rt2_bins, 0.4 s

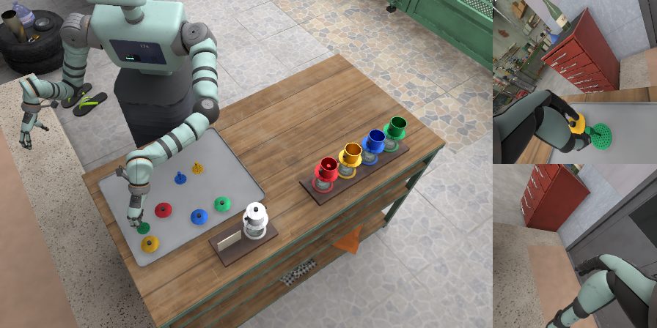R 425 -368 794, 0 0 -100, 94 -33 0, 81, tips 13 -10 103, 18 89 104, 3 90 105. L 737 128 832, 0 0 -100, -100 2 0, 16, tips 12 -19 105, 13 -60 106, 6 -36 63. Base. Camera 1255 534 1961, -57 -6 -82, -12 99 0

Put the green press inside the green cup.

0 128 128 128 128 128 128 0 128 128 128 128 128 128 128 128 128 128 128 120 128 128 128 232 128 123 128 128 133 128 128 128 128 128 128 128
